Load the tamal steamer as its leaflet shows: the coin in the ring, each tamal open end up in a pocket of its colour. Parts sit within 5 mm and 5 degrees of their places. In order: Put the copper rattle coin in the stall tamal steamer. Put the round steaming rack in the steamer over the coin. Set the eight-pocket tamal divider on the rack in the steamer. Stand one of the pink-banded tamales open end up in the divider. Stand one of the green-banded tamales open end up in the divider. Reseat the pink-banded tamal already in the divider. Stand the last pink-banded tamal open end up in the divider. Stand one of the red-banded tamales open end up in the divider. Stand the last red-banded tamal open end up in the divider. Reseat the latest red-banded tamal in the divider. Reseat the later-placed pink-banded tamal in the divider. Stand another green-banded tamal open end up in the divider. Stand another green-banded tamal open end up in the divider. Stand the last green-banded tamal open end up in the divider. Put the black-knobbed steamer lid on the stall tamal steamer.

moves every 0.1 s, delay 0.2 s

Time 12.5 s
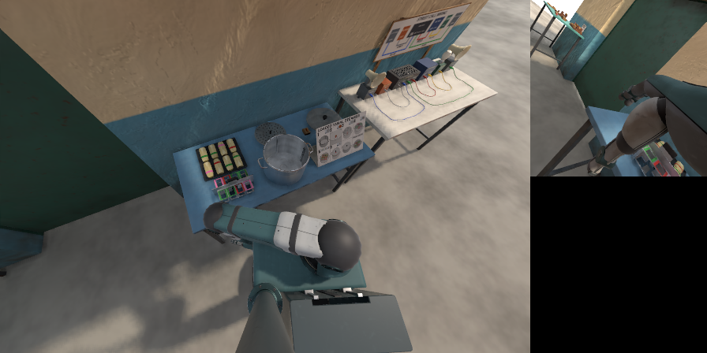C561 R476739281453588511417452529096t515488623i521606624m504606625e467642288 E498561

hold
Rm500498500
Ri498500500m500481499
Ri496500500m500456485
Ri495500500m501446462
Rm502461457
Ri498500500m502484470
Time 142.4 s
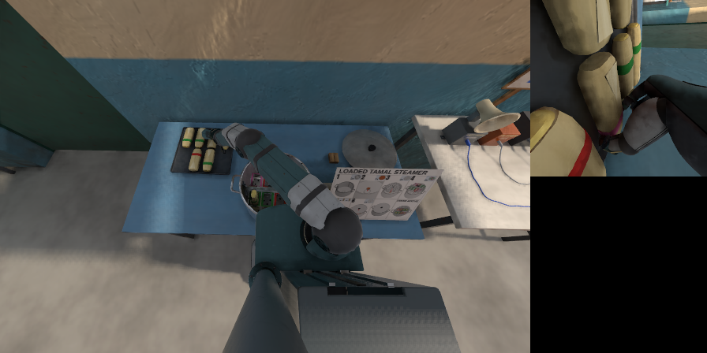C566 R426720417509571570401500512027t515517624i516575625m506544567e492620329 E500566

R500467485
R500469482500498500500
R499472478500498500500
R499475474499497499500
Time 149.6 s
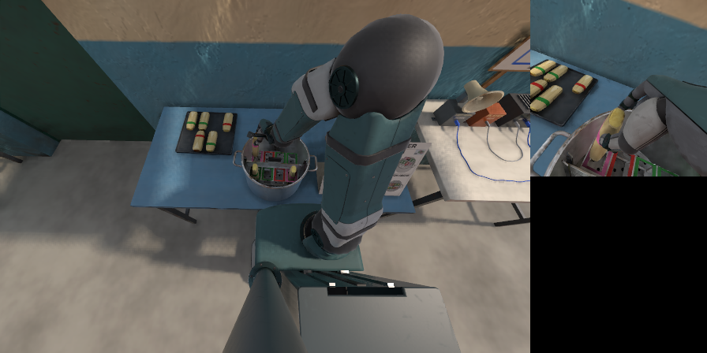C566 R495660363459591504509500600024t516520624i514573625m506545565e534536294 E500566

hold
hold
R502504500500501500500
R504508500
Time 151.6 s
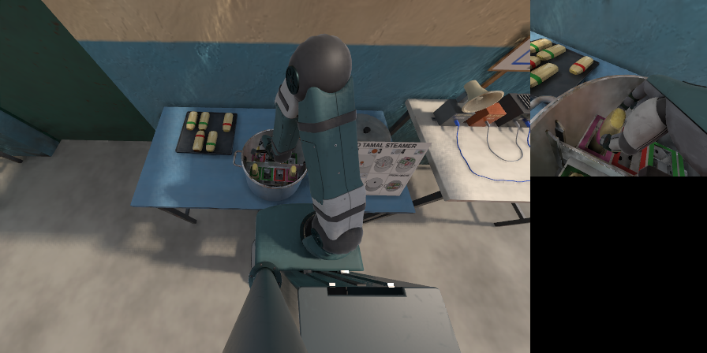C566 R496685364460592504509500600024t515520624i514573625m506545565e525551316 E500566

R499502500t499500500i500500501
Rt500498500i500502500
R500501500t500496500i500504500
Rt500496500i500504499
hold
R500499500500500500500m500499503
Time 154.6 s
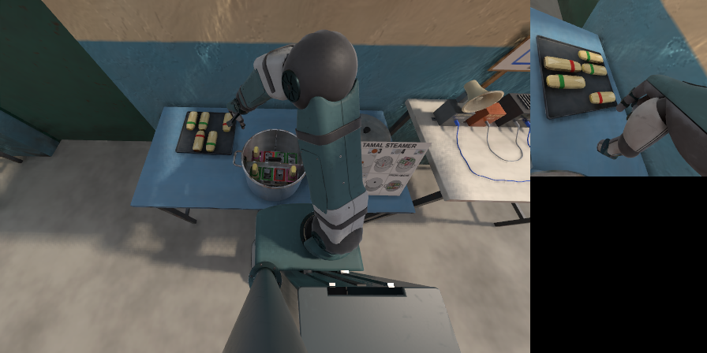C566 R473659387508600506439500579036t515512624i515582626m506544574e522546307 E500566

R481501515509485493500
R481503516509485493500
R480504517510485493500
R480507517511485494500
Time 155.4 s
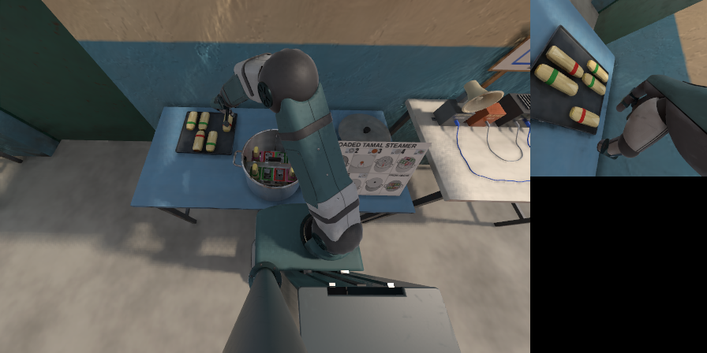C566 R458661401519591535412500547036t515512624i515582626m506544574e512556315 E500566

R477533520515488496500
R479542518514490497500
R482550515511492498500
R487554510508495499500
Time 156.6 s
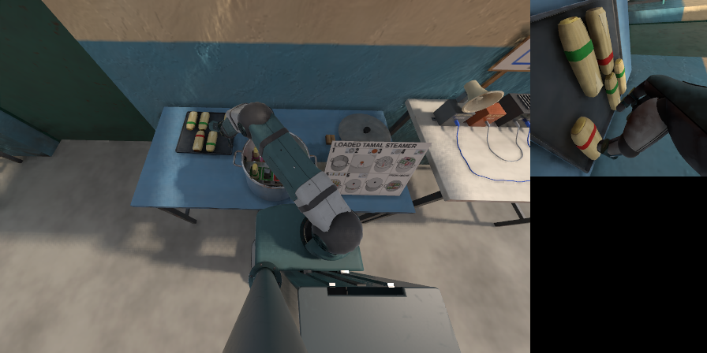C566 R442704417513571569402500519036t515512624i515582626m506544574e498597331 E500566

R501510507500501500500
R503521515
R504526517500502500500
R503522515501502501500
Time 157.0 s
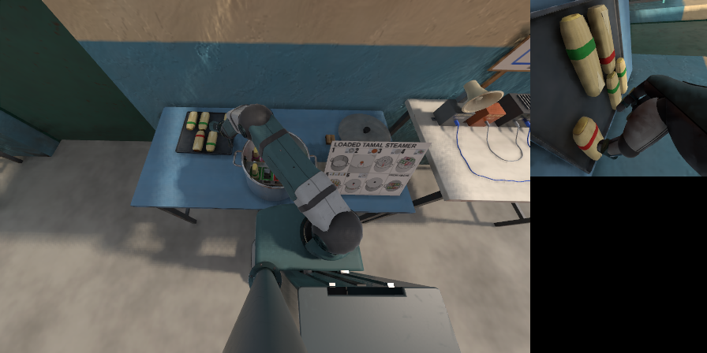C566 R442706419514571569402500520036t515512624i515582626m506544574e497599332 E500566

R503518512
R503516512500501500500
R503515511500501500500
R502514509
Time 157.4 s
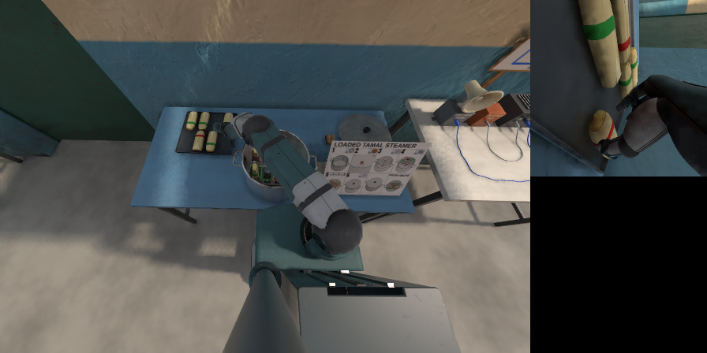C566 R443715424515571569402500522036t515512624i515582626m506544574e499611334 E500566

R501508505
hold
hold
R500500500500500500500
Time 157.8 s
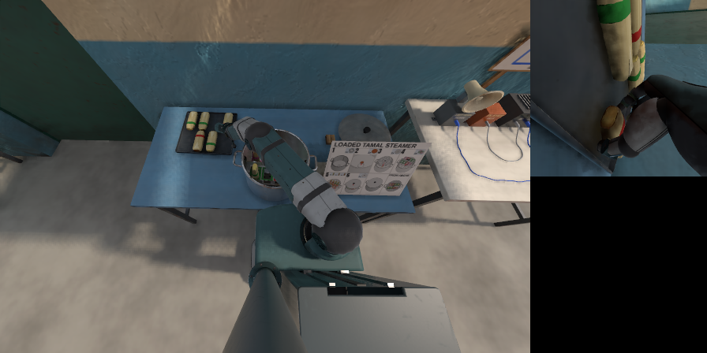C566 R444720428516571569403500523036t515512624i515582626m506544574e500619335 E500566

hold
hold
Rt501506500i501496500
hold
Ri500495500
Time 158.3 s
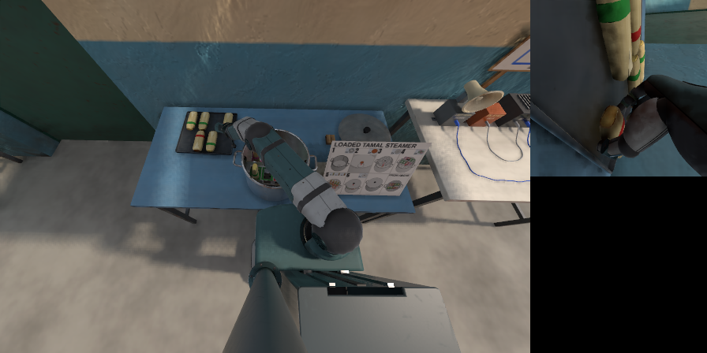C566 R444720428516571569403500523036t515512624i515582626m506544574e500620335 E500566

Rt500504500i500495500
Ri500494500
Rt500501500i500497499
Rt500505500i500494499m500500498
Rt500506499m500500497
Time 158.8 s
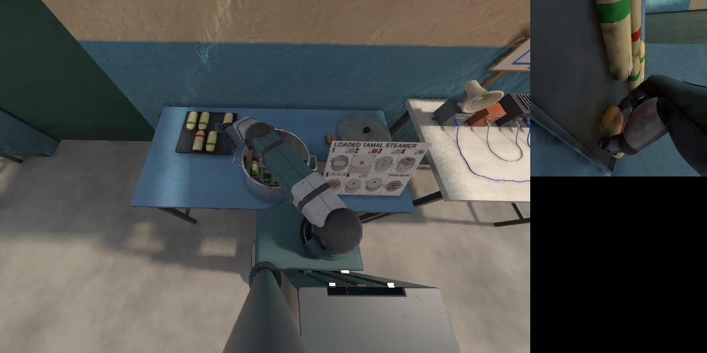C566 R444720428516571569403500523028t515517624i515576626m506544574e500619335 E500566

Rt500508499i500493499m500500497
Ri501493499m500500497
Rm500500497
Rm500500497
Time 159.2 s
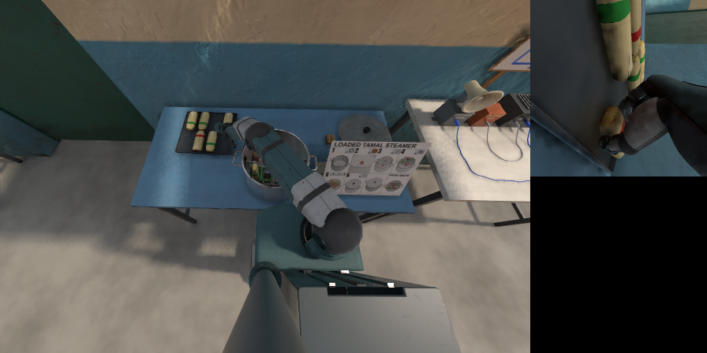C566 R444720428516571569403500523026t515518624i515575625m506544571e500619335 E500566

Rm500500497
R500498500
R500486503m500500497
R501474507500501500500
R501466512
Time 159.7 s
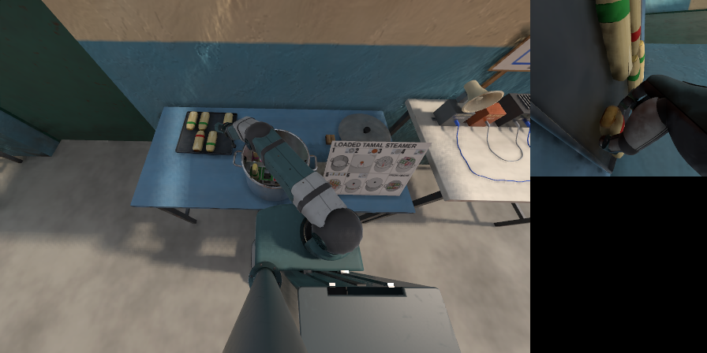C566 R444720428516571569403500523026t515518624i515575625m506544566e500619335 E500566

R501466515500502500500
R501468519
R502471523500502500500
R502475527500502500500
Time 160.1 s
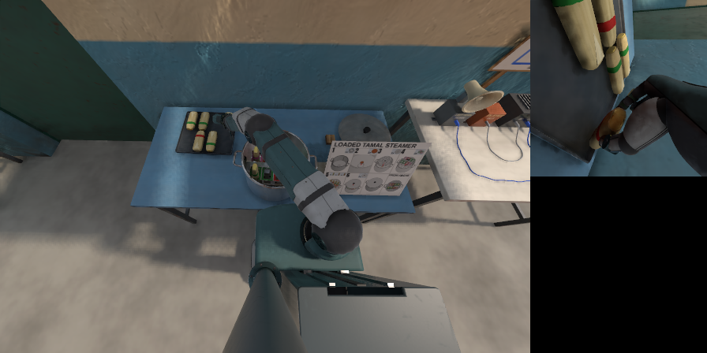C566 R444706433517571569403500525026t515518624i515575625m506544565e501611335 E500566

R502476528500502500500
R501472523500502500500
R501465515
R501455507
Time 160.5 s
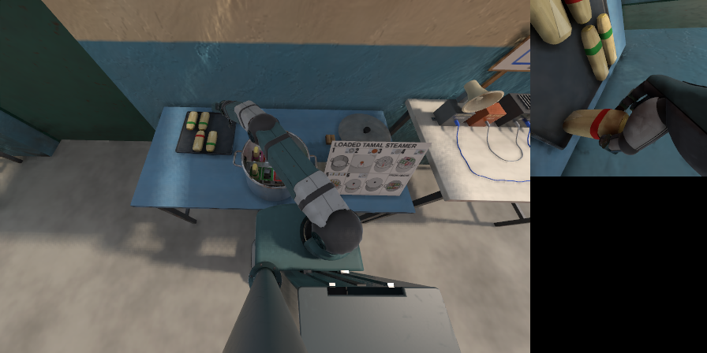C566 R445696444520571568404500528025t515519624i515574625m506544565e503613336 E500566

R501447502
R501444499
R502443498499501501500
R505443495497502501500
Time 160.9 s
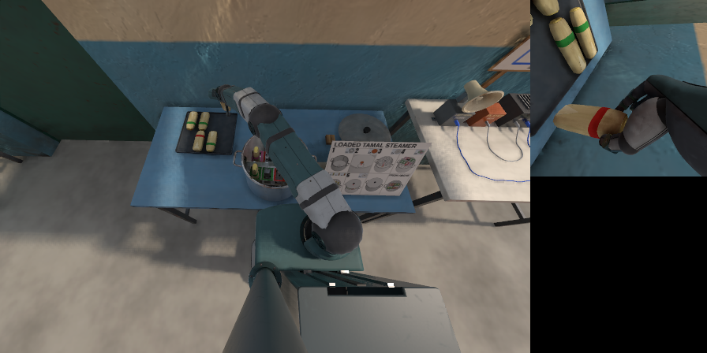C566 R445676447520571568404500528024t515519624i515574625m506544565e504603336 E500566

R509444491494503501500
R514447485491506502500
R517451480489508504500t501507499i500494499m500501500
R520460477487510505500
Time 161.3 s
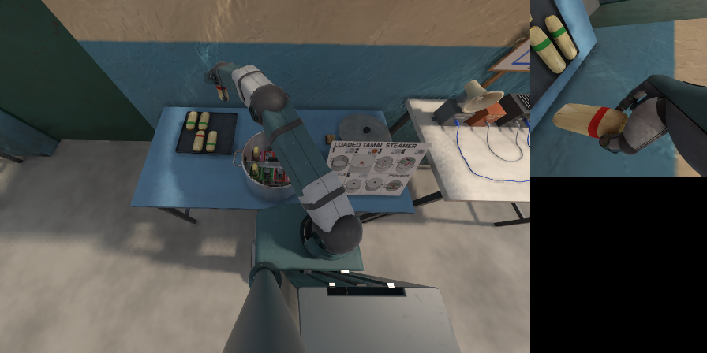C566 R448653444521574563405500531024t515519624i515574625m506544564e506585333 E500566

R522469476486512505500
R522478476486513506500
R521484476487513506500
R521489477487514506500
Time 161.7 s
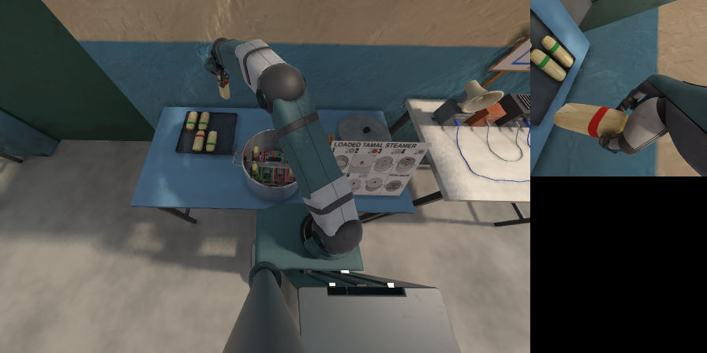C566 R456638434523586546411500545024t516519624i515574625m506545564e512569326 E500566

R520492479488515507500
R519495480489515507500
R519496480490515507500
R519497480491515507500
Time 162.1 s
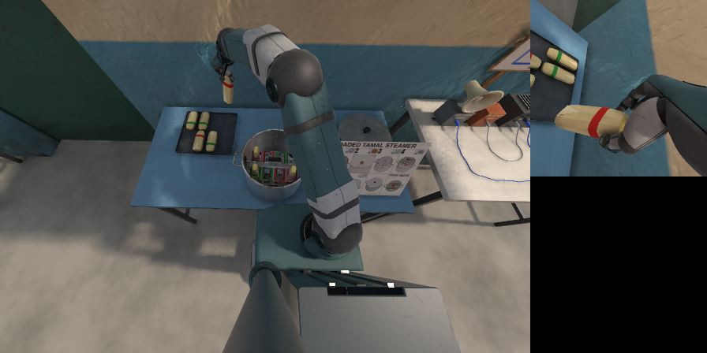C566 R464634423521594526422500562024t516519624i515574625m506545564e517559320 E500566

R518499481491516508500
R517499481492516508500
R517499482493516508500
R517499482494516508500t499506499
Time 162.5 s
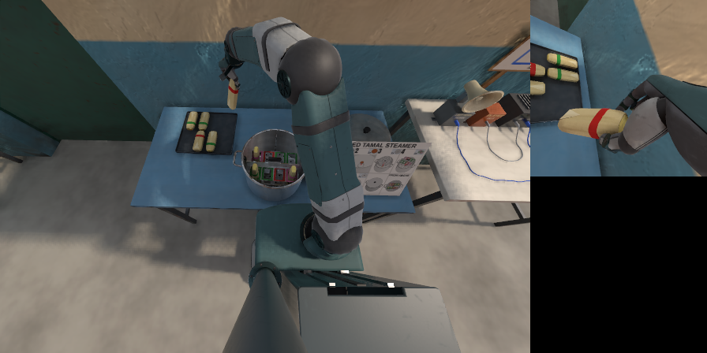C566 R470634416515598511435501576024t516519624i515574625m506545564e521552315 E500566

R517500482494516508500
R517500482494516508500
R517499482495516509500
R516499482496516509500
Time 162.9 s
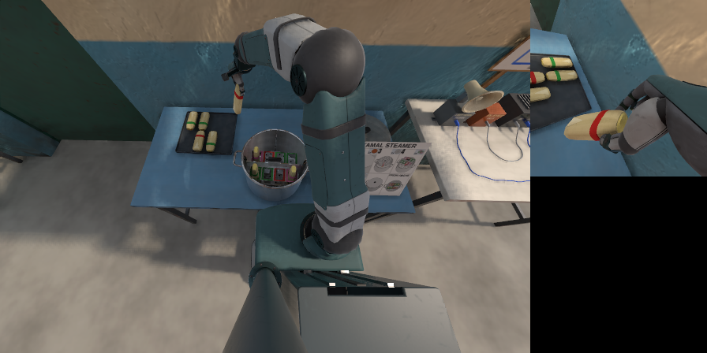C566 R477634407504600500454502589024t515520624i515574625m506545564e525546310 E500566

R517500482496516509500
R517500482497516510500
R517500481498516510500
R518500480498516510500
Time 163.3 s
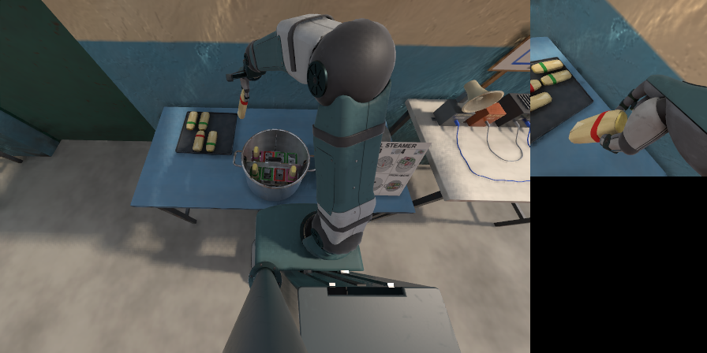C566 R484634399488599494478503598024t515520624i515574625m506545564e530541303 E500566

R518501480498515510500
R519501479499515510500
R519501478500515511500
R519502477500515512500
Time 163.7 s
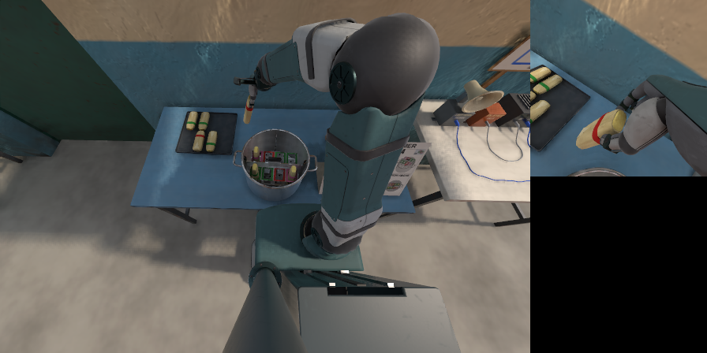C566 R490634390472596497501503600024t515520624i515574625m506545564e535536295 E500566

R519503477501515512500
R520504477502515512500
R520505476502514512500
R521507474503514512500
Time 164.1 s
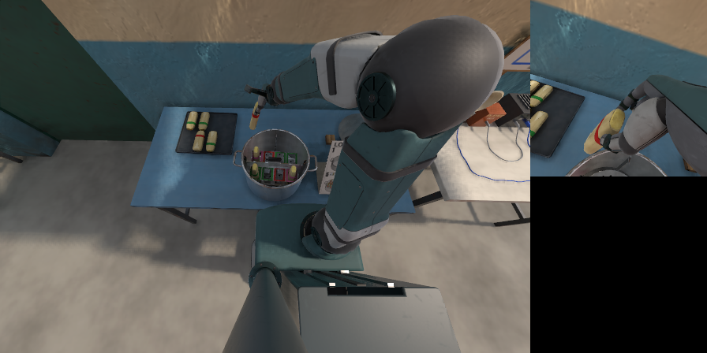C566 R498635381456590507522504597024t515520624i515573625m506545564e539533285 E500566

R521511475503512511500
R516520479501507506500
R511528485499501499500
R506530491497495493500
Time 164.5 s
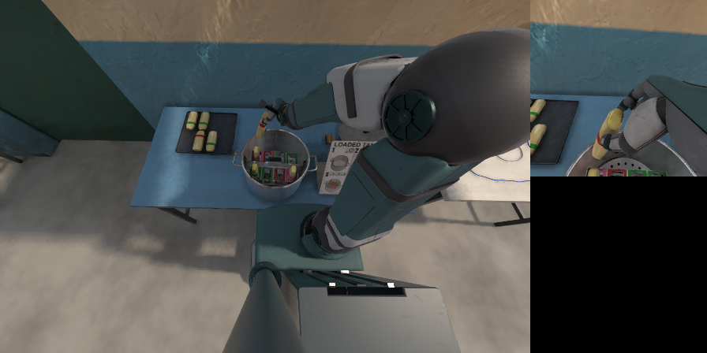C566 R505638371444581520539505592024t514520624i515573625m506545564e542531277 E500566

R503527495495490488500t502506499i501493499
R501524496495487486500
R500522496496487487500
R500521496497487488500
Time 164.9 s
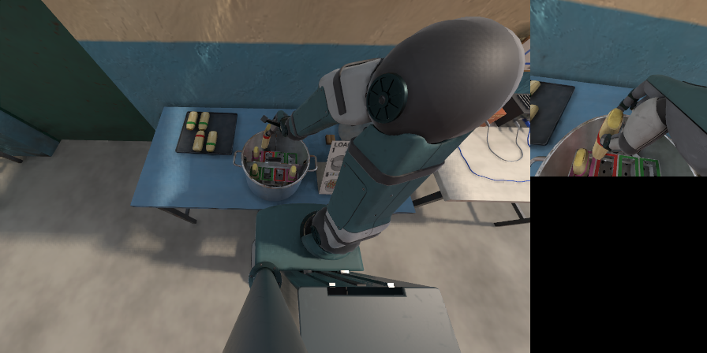C566 R508649367451586513534505594024t515520624i515573625m506545564e541532283 E500566

R500519496498487488500
R500516497499488490500
R500511498499492493500
R500506499499496496500
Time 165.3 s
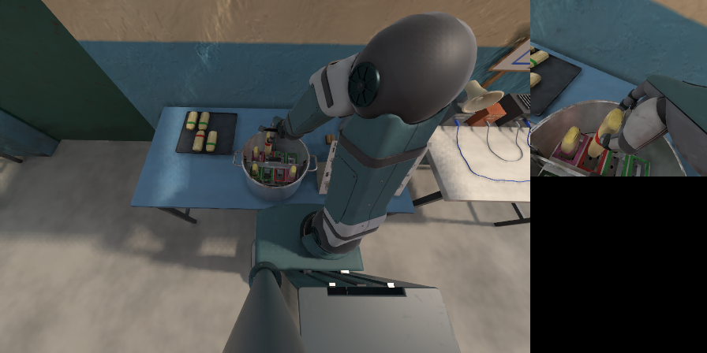C566 R509659365468595500514505599024t516520624i515573625m506545564e539534291 E500566

R500502499500498499500
hold
R500499500500500500500
hold
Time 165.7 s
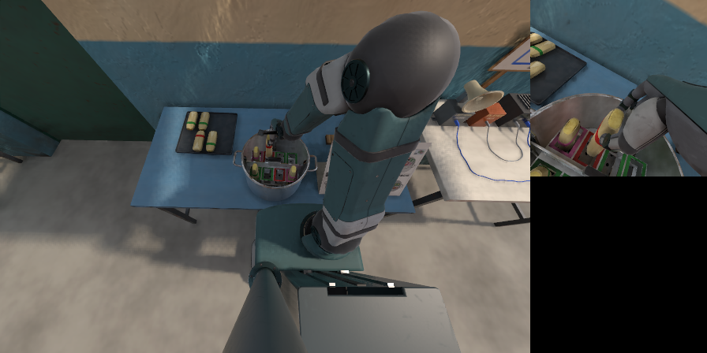C566 R509662365472596497508505600024t516520624i515573625m506545564e538535293 E500566

hold
R500503500499500500500
R499507500
R498510501498499499500
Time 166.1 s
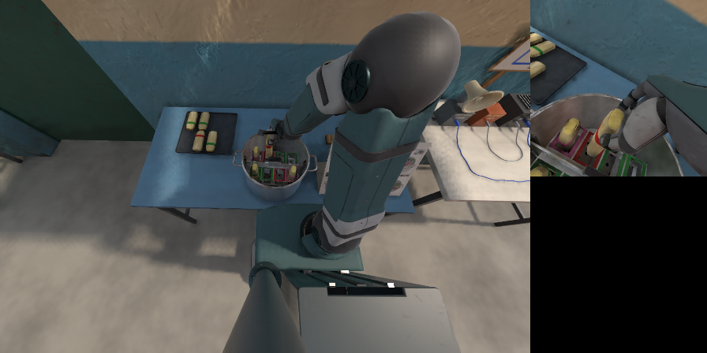C566 R509662365472596497508505600024t516520624i515573625m506545564e538535293 E500566

R498510501
R500513500
R501516499
R501519499
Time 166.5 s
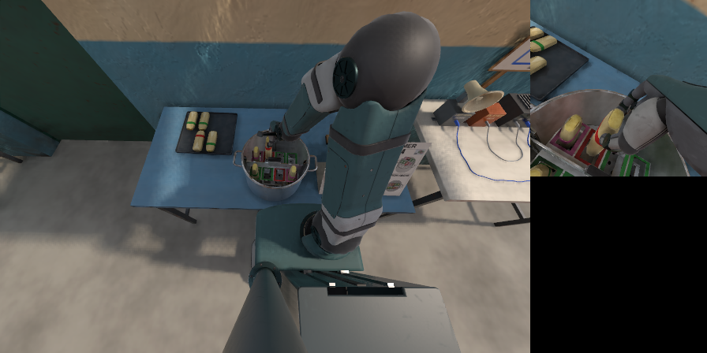C566 R508666365473596495507507599024t516520624i515573625m506545564e536537297 E500566

R500519499
R501519499
R501519499
R501519500
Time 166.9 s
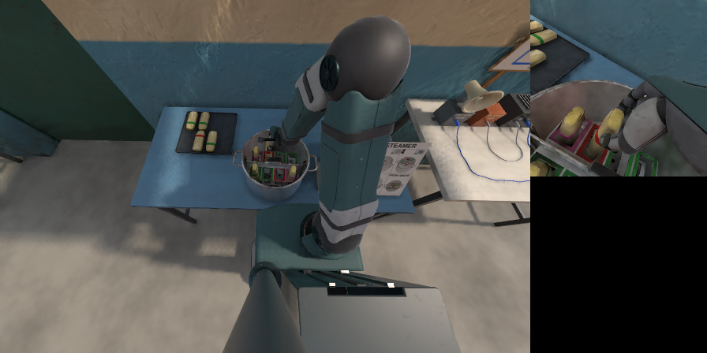C566 R508674364473596495507507599024t516520624i515573625m506545564e534541304 E500566

R501518500
R501515500500501500500
R501511500t499507499i501494499
R501506500500500500500
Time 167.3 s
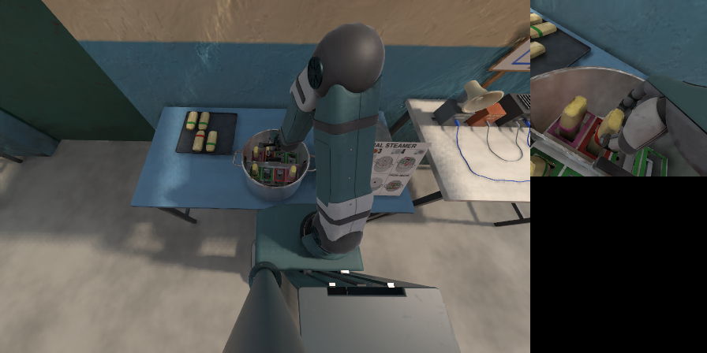C566 R509682364473596495507508599024t516520624i515573625m506545564e532546311 E500566

hold
hold
R500503501t499505500i500496500
R499503501t500502500i500499500
R500502502t500499500i500501500
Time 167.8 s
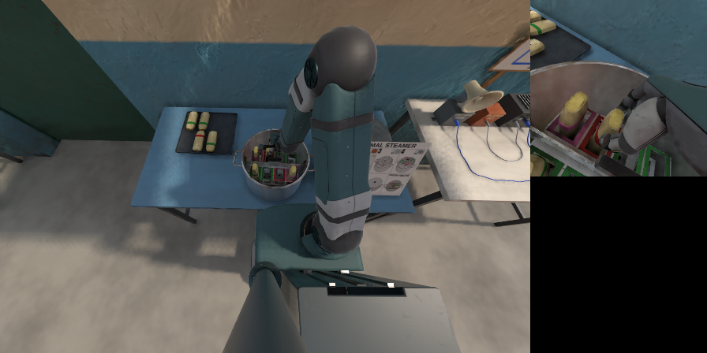C566 R509684364473596495508508599024t516520624i515572625m506545564e531548314 E500566

R500502502t500498500i500504500
Rt500498500i500504500
R500500501500501500500
hold
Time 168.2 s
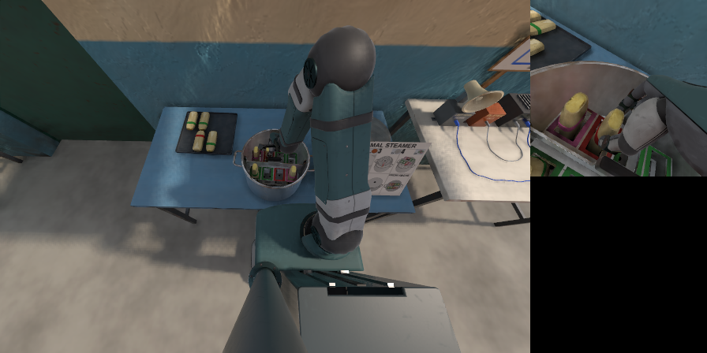C566 R508685365473596494508508599027t516517624i515574625m506545564e531548314 E500566

R501500500500500500500
R501498500t500496500i500505500m500500502
R500488501m500499505
R500476502t500496500i500504500m500499507
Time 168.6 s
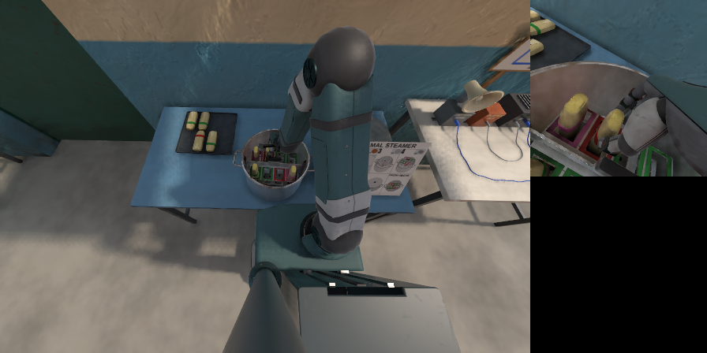C566 R508685365473596494508508599030t516515624i515576625m506545564e531548315 E500566

R501468501t500499500i500502500m500500506
R499466501500499499500m500500504
R488471503500493497500
R476477505500487494500m500500502
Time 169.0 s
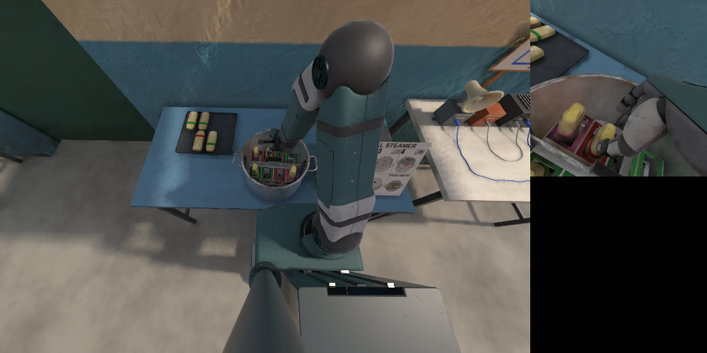C566 R509676366473596495508508599037t515511624i515581625m506544571e534543307 E500566

R470484505500483493500m500500501
R468489505501482493500
R468493504502482493500
R468496504502482493500
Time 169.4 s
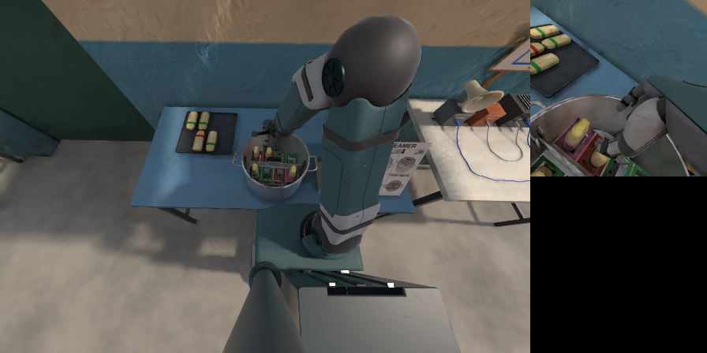C566 R501666367481598491493508599037t515511624i515582625m506544574e533539299 E500566

R467497504503482494500
R467497503503483494500
R468497503504482494500
R468498503504482494500
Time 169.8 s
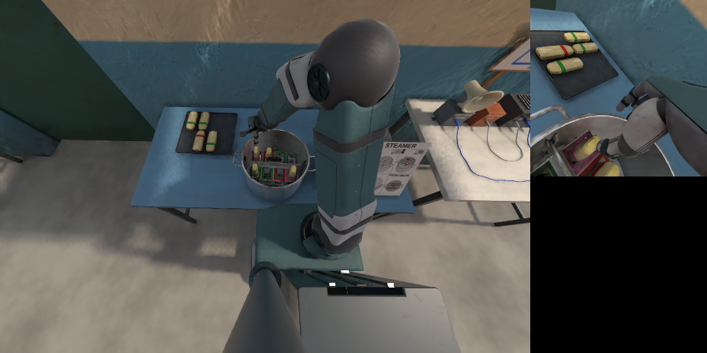C566 R491664369492599490471507595037t515511624i515582625m506544574e529540300 E500566

R467499503504483494500
R467500503505483495500
R466499503506483495500
R466500503506483495500
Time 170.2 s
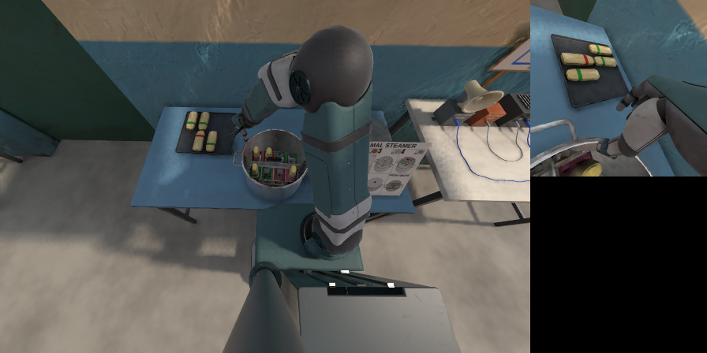C566 R476663371505600496445506583037t515511624i515582625m506544574e523542302 E500566

R465500502506483495500
R465500502507483495500
R464500503508483496500
R463500503508483496500
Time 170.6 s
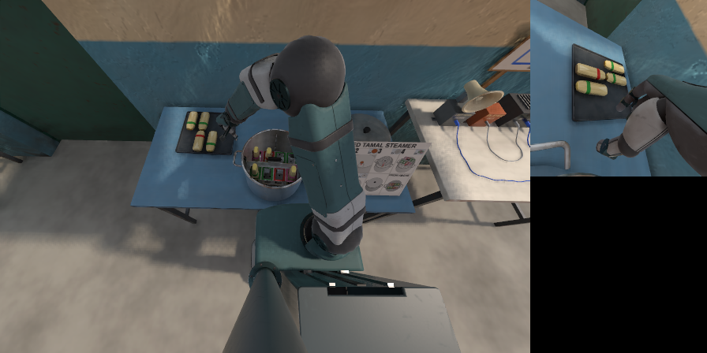C566 R465663373512599505429505570037t515511624i515582625m506544574e517546304 E500566

R462501503508483496500
R461501503509483497500
R460502503510484497500
R459505503510484498500
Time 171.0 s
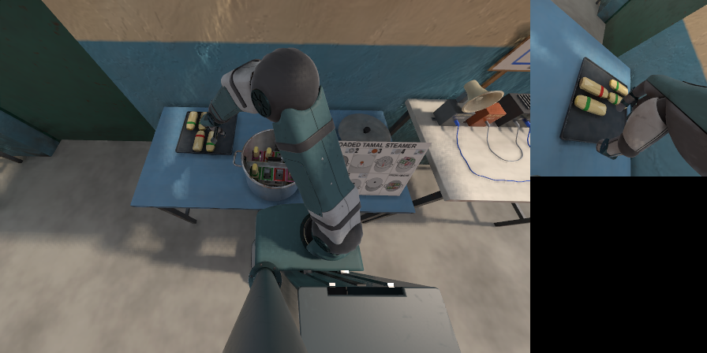C566 R450663375516597519414504550037t515511624i515582625m506544574e510550305 E500566

R457509504511484498500
R455514504511484499500
R455523504511486499500
R457531504511487500500
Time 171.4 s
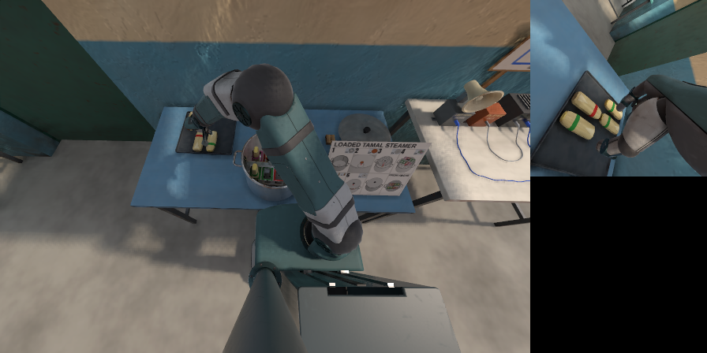C566 R433665378513592536404503529037t515511624i515582625m506544574e501557307 E500566

R463540503510489501500
R470547502509491501500
R478552501506494501500
R485551501504496501500
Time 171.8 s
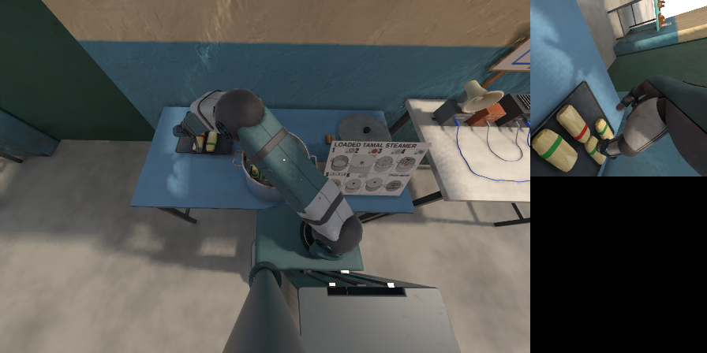C566 R413677381505585553400501508037t515511624i515582625m506544574e490572311 E500566

R493544500
R497534499
R499518499501500501500
R500507499
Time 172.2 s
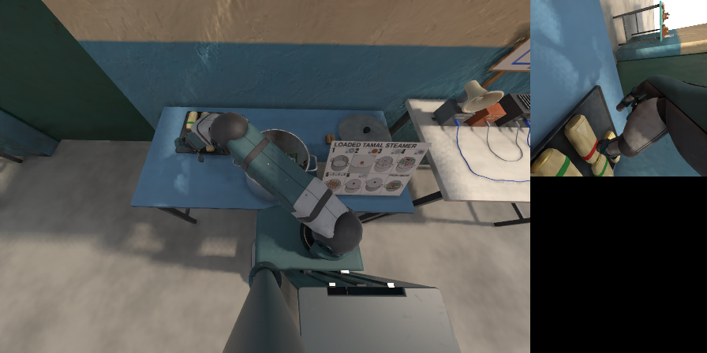C566 R406697382502581558400501501037t515511624i515582625m506544574e483590315 E500566

hold
hold
B501500500
B510500500
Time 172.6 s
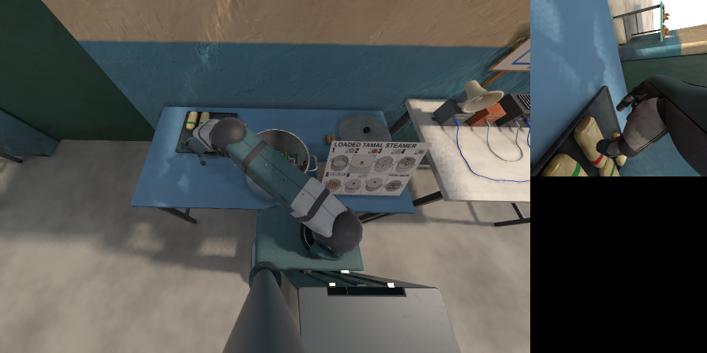C566 R406702381501581559400500501037t515511624i515582625m506544574e482594315 E500566

B525500500
B539500500
B546500500
B544500500
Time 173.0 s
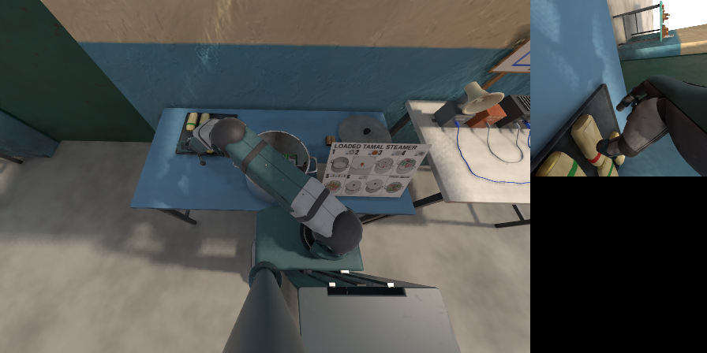C566 R406702382501580559400500501037t515511624i515582625m506544574e482594317 E500566

B533500500
B517500500
hold
hold
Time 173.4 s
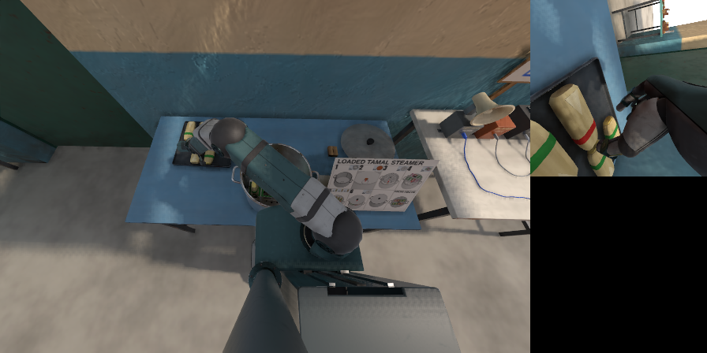C566 R406703381501581559400500501037t515511624i515582625m506544574e482594314 E500566

hold
hold
hold
hold
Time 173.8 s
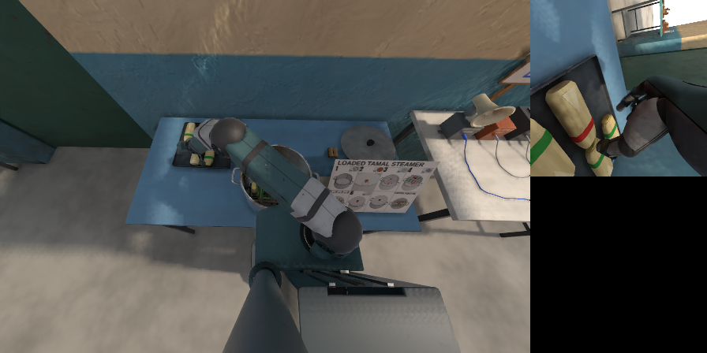C566 R406702381501581559400500501037t515511624i515582625m506544574e482594315 E500566

hold
hold
R500511506500501500500
R500522512
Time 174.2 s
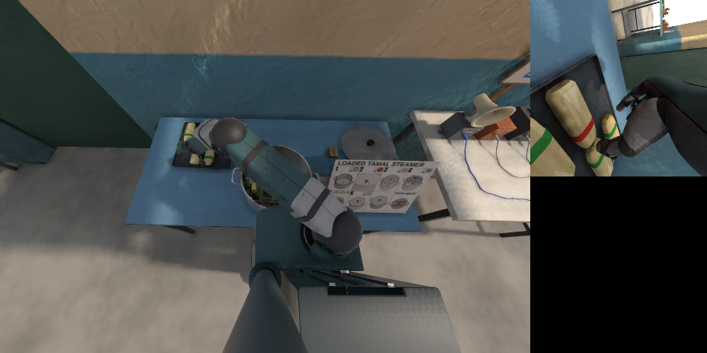C566 R406702381501581559400500501037t515511624i515582625m506544574e482594315 E500566

R501528514500502500500
R501525513
R501520511500501500500
R500517509500501500500
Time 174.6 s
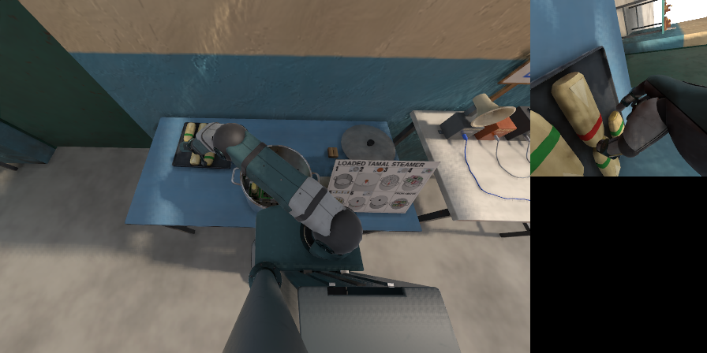C566 R406710385502581559400500503037t515511624i515582625m506544574e482602317 E500566

R500516509
R500515508500501501500
R500509505
hold
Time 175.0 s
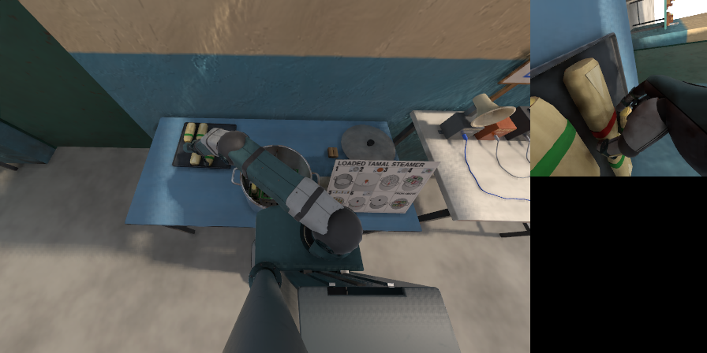C566 R406718390503581559400501504037t515511624i515582625m506544574e482612319 E500566

hold
hold
Rt500505500i500495500
hold
Ri500495500
